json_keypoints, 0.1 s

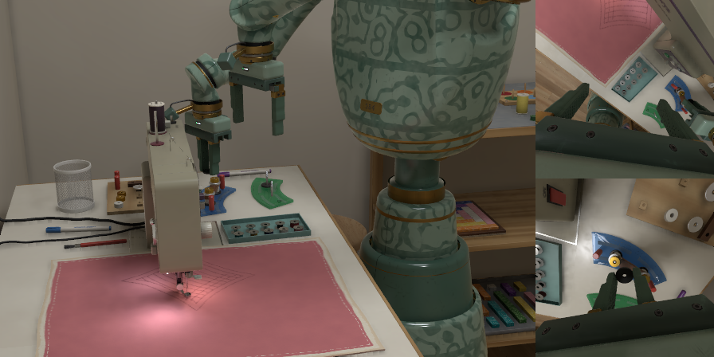R 350 -297 85, 0 -1 -100, 2 -100 1, 27. L 409 -43 252, 0 0 -100, 0 -100 0, 110. Base. Camera 1397 1222 696, -59 -74 -33, -78 63 -2
{"right": {"points": [349.8, -296.1, 205.4, 349.3, -273.5, 85.2, 350.2, -320.2, 85.5]}, "left": {"points": [409.9, -43.1, 371.8, 409.4, -108.0, 251.7, 409.5, 22.0, 251.9]}, "base": [0.0, 0.0, 0.000]}

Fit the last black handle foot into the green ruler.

{"right": {"points": [301.1, -268.7, 201.9, 299.6, -247.1, 81.9, 300.5, -290.8, 82.0]}, "left": {"points": [409.8, -43.4, 371.8, 409.4, -108.2, 251.7, 409.4, 21.8, 251.9]}, "base": [0.0, -0.1, 0.000]}
